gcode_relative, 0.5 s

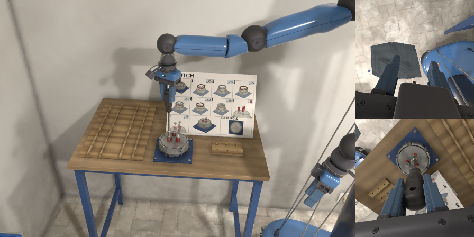R 742 -192 287, -1 -1 -100, 80 -59 0, 31. L 286 215 144, 34 0 -94, -45 -88 -17, 50. Base. Camera 748 906 920, -3 -83 -56, -100 4 1

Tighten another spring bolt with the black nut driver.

T1 G91 G1 X-0.9 Y0.3 Z6.6 A0.0 B0.0 C8.1 S21.7
